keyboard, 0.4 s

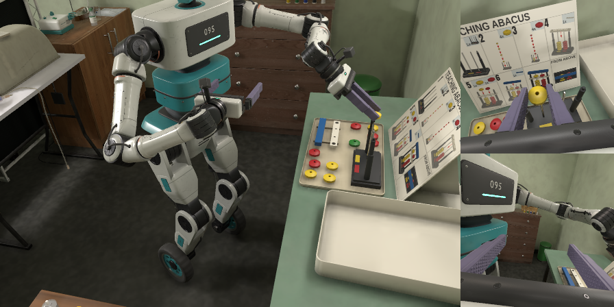R -10 535 1094, 35 7 93, 94 -3 -35, 128. L 407 638 1071, 71 64 -30, -38 0 -92, 37. Base. Camera 1645, -3 58 81, 100 6 0

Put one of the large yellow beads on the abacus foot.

L> f9 s3 i3 l1 x8
